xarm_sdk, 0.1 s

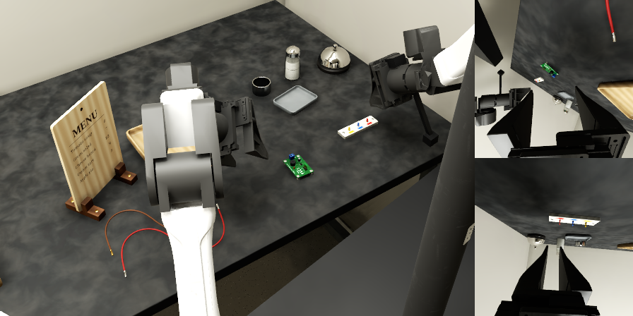R 365 -415 72, 81 -15 -57, 18 98 -1, 20. L 399 -69 98, -3 -75 -66, 76 41 -51, 75. Camera -258 489 903, 57 -46 -68, -66 -75 -4
right.set_servo_cartesian([364.5, -414.6, 72.1, -179.4, 55.5, 170.4])
right.set_gripper_position(231)
left.set_servo_cartesian([399.2, -68.9, 98.2, -142.2, 33.7, 141.9])
left.set_gripper_position(850)

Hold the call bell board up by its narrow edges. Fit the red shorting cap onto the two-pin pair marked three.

left.set_servo_cartesian([399.6, -114.2, 88.5, -151.9, 40.9, 123.2])
